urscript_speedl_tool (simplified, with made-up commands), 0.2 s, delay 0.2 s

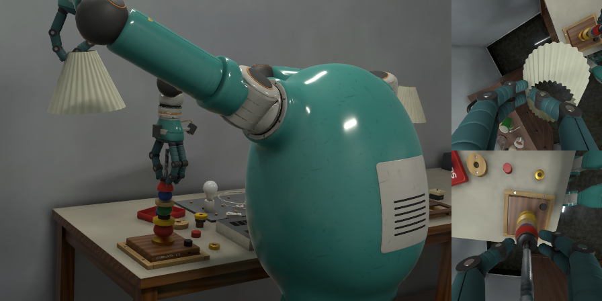R -124 396 1620, -1 100 0, 69 0 -73, 36, tips 0 -27 145, 12 26 147, -12 25 146. L -336 99 1445, -21 98 -3, 97 22 9, 0, tips 0 9 145, 12 -6 146, -12 -6 146. Base. Camera 601, 1 19 98, 100 -7 0

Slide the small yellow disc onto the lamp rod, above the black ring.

right: speedl(in_tool([0.073, -0.001, -0.074, 0.00, 0.00, 0.00]), a=5)
right: rq_move(182)
right: set_thumb([0.000, 0.000, 0.000])
right: set_index([0.000, 0.000, 0.000])
right: set_middle([0.000, 0.000, 0.000])
left: speedl(in_tool([0.000, 0.000, 0.000, 0.00, 0.00, 0.00]), a=5)
left: rq_move(255)
left: set_thumb([0.000, 0.000, 0.000])
left: set_index([0.000, 0.000, 0.000])
left: set_middle([0.000, 0.000, 0.000])
set_base([0.000, 0.000, 0.00])
